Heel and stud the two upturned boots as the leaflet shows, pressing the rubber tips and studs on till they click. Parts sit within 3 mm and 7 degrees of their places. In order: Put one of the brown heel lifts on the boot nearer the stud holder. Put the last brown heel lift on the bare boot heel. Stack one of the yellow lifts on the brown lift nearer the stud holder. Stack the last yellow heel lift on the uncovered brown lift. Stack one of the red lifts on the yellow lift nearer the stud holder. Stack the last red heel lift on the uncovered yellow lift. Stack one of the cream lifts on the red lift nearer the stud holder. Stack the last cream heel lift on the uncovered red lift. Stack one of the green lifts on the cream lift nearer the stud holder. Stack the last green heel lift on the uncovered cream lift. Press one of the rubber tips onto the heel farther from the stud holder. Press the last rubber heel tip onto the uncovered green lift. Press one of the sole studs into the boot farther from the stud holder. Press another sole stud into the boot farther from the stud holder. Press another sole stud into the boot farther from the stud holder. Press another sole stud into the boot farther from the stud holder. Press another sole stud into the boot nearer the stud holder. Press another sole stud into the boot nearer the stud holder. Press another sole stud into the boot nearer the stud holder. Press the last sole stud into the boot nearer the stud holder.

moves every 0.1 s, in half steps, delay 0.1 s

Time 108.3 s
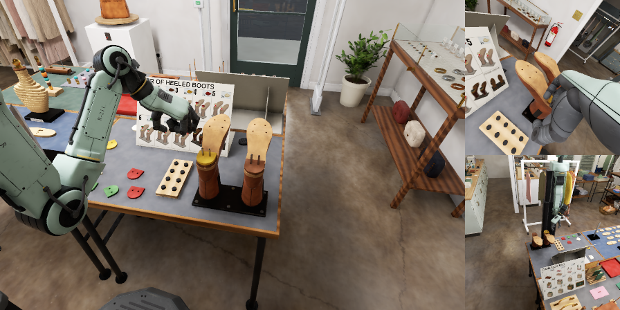C540 R455612412495599513600505504037t520518637i520595639m508552589r487548579e408605332

R421546557487480494500
R423550557489482495500
R424550554492482497500
R423546555496482499500
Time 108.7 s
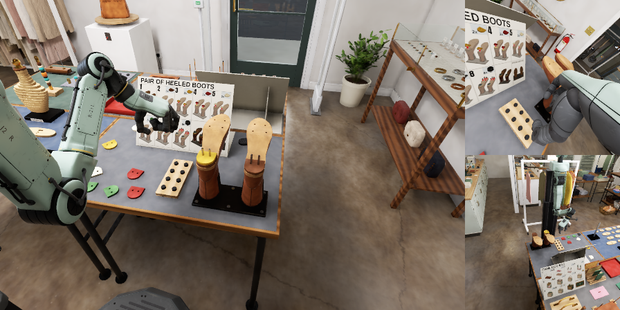C540 R438622424499600502598500519037t520518637i520595639m508552589r487548579e406604336

R420542553500484500500
R418540553500484502500
R419538555502484502500
R420538553504484501500
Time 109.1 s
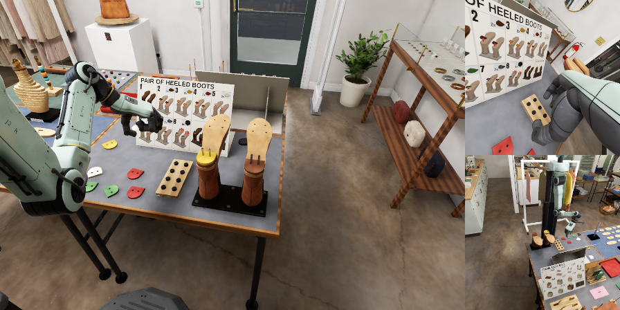C540 R420631435501600499595500531037t520518637i520595639m508552589r487548579e403603342

R420540553504484503500
R420542551507484505500
R422542551511484507500
R424544550513482508500
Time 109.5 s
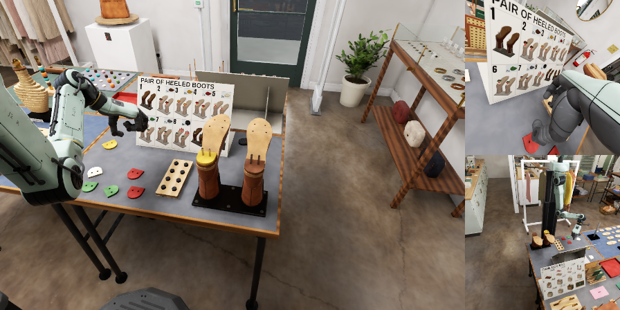C540 R402640447500600502591499542037t520518637i520595639m508552589r487548579e399602348

R422544551513482508500
R422542551513484508500
R422540553511484509500
R422540553509484507500
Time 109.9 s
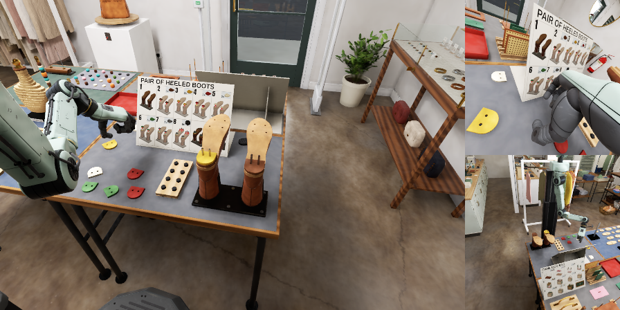C540 R385649458494599510585499553037t520518637i520595639m508552589r487548579e395601353

R422540553507484505500
R428542548505484505500
R439544542503486504500
R461540527502492502500
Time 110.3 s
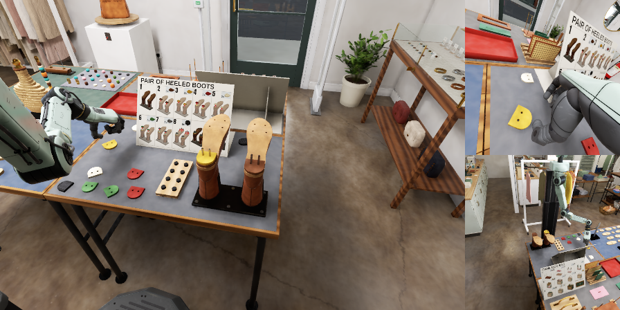C540 R368658470490599513578500563037t520518637i520595639m508552589r487548579e389597362

R481530513
R494518503
R498508502
hold
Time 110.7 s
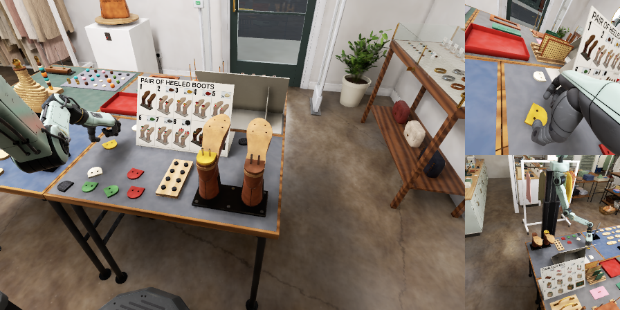C540 R362665473489598513575500566037t520518637i520595639m508552589r487548579e386594366

hold
hold
R500520500
R500536498500498500500
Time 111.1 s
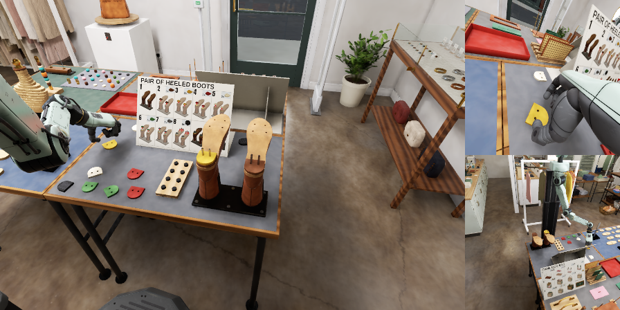C540 R362666474488598514575500566037t520518637i520595639m508552589r487548579e386594366

R500538498
R500532500
R502526500
R502520500
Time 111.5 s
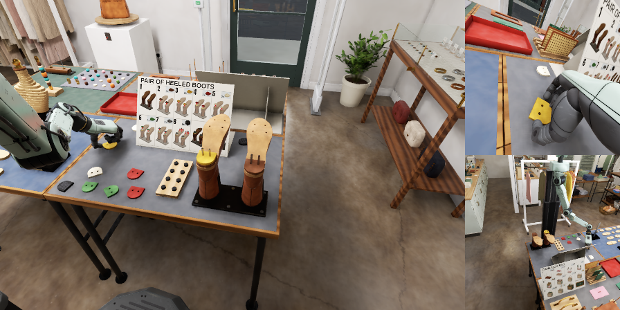C540 R362674473488598513575500566037t520518637i520595639m508552589r487548579e385593368

hold
R502510500t501502497i500499497
Rt501505492i501496492
Ri501496492
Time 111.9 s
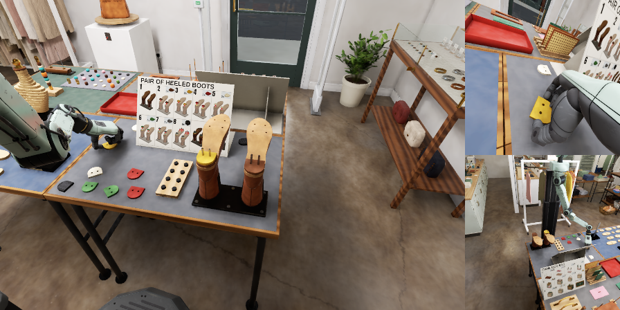C540 R362675473488598513575500566035t521519635i520594637m508552589r487548579e385593369

Rt500501499i500500501
Rt500501503i500497503m500500499r500500499
R500500498t499502504i500496503m500500497r500501497
Rt500503500i501494498m500500496r500500497
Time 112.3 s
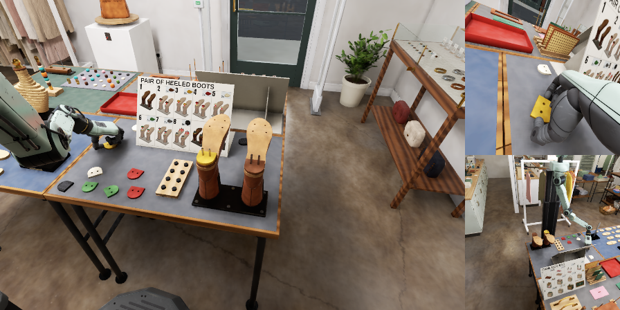C540 R362675474488598514575500566032t521521632i521593636m508552589r487548579e385593369

Rm500500496r500500497
Rt500503499m500500497r500501497
Ri500496499m500501497
Rr500501498
hold
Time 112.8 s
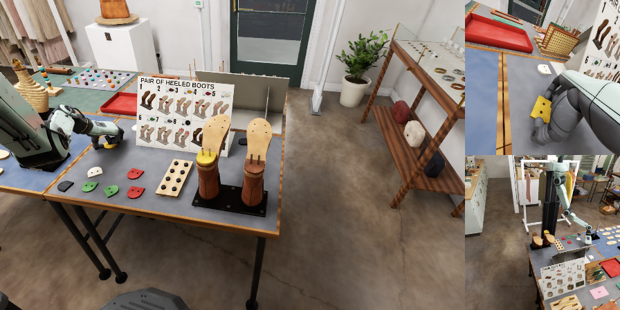C540 R362675474488598514575500566032t521521632i521591635m508553583r487550574e384593369

R500500498
R500498498
R500496500
R500492500
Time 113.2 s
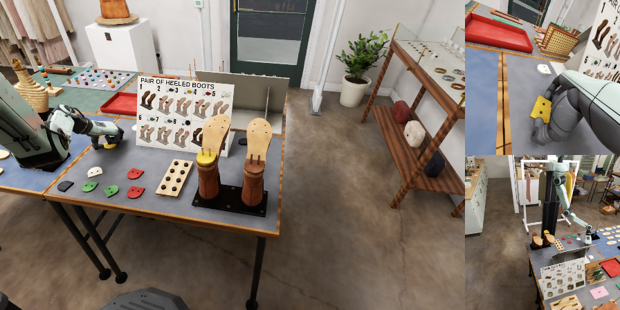C540 R362675473488598513575500566032t521521632i521591635m508553583r487550573e385593369

R500486500
R502476500t501505499m500500499r500500499
R513462494500502500500i501496499m500500498r500500498
R526448486500504500500t501506499i501495499m500500497r500501498
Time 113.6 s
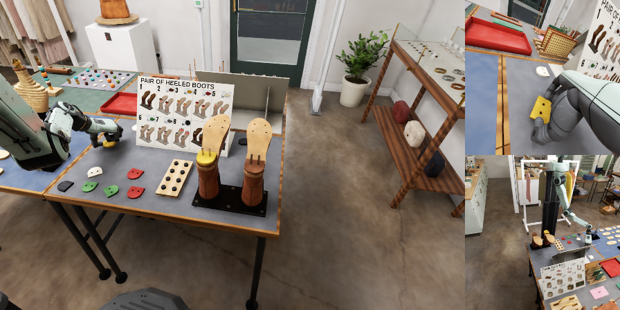C540 R362671473488598514575500566031t521521633i521591634m508553582r487550573e385593368

R547442474500508500500m500500497r500501498
R568440463498510500500t501507498i501494498m500500497r500501498
R579444457498512498500t501508498i501493498r500501498
R583450457496514497500m500501498r500501498
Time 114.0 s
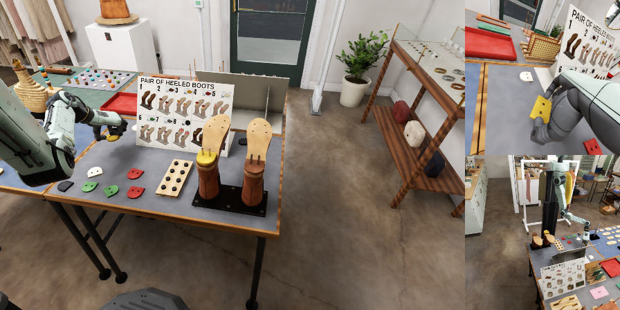C540 R374658467489598514579500561031t521522633i522590634m508553578r487551570e391598359

R583454457493514495500
R583454457491512495500
R583454457491512495500
R583452459491514493500
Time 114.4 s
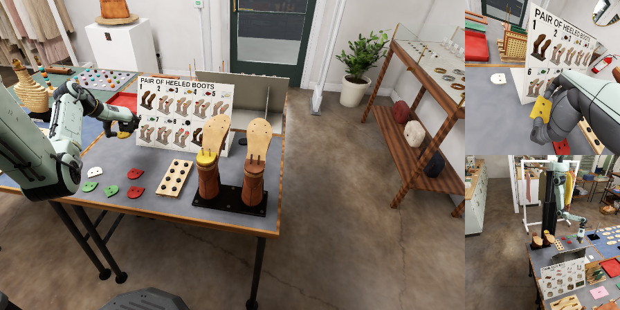C540 R393647457493599511585500553032t522522633i522590634m508554577r487552568e398601350

R583450459489514491500
R583450459489514493500
R583450459489512495500
R583448459489512495500
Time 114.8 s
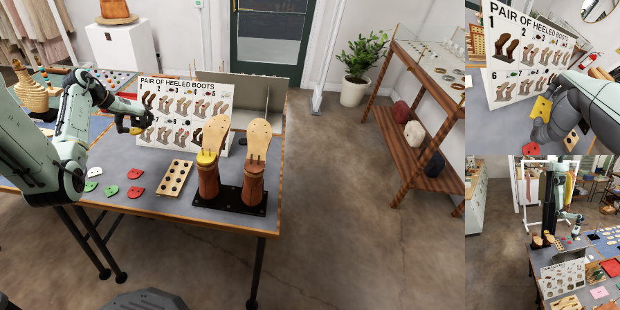C540 R411636448497600505589500545032t522522633i522590634m508554577r487552568e402603346

R581446459493514495500
R581446459496514497500
R583446457496512499500
R583446457498512498500
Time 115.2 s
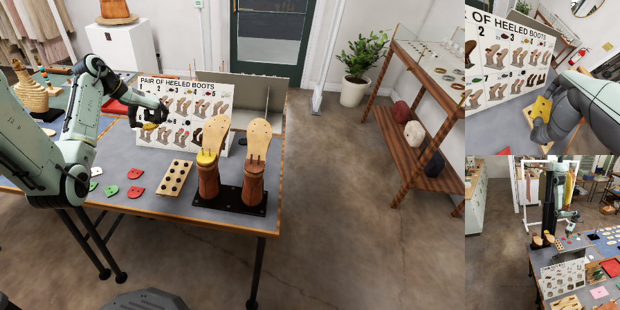C540 R429625439499600501593501536032t522522633i522590634m508554577r487552568e405603345

R583448457498514498500
R585450454498514498500
R587454454500514498500
R587458454504516497500
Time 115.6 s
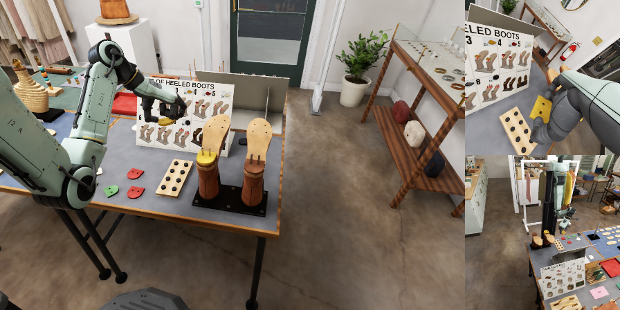C540 R447613429499600501596501527032t522522633i522590634m508554577r487552568e408603345

R588464452506516499500
R592472449508518501500
R594480447512518500500
R594486445514518500500
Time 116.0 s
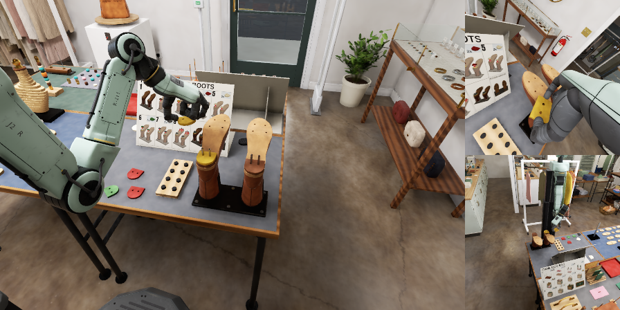C540 R467606418498600507599501515032t522522633i522590634m508554577r487552568e413603344

R592494446514518498500
R592500446512520498500
R594502445512520498500
R594504447510520497500
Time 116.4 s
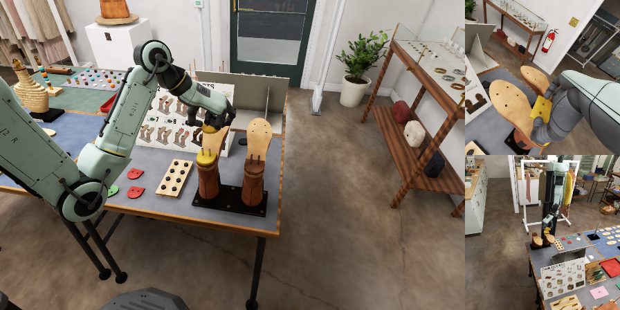C540 R487605407499598517600501501032t522522633i522590634m508554577r487552568e416603340

R594510449508518497500
R592516449504518497500
R586522452502518498500
R575528460502516498500
